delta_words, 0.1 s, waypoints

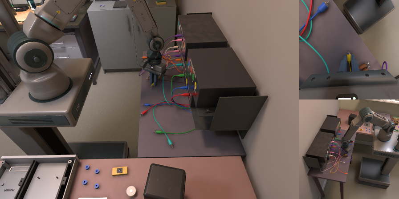R -6 614 743, -6 99 -9, -83 0 56, 11. Base. Camera 1427, -3 70 71, 100 4 0

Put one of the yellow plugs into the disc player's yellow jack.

R right 7 up 98 tipaway 0 close 11 B500500500
